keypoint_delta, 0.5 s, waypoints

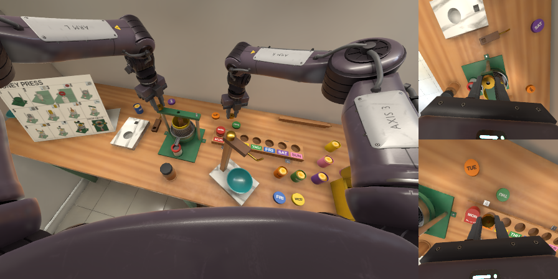R 111 514 473, 0 100 0, 98 0 21, 27. L -221 439 459, 0 100 1, 56 0 83, 27. Base. Camera 656, 0 84 54, 100 0 0

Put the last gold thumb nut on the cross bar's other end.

R500500500527499505473499494 L501501499494500458507500539 B500500500
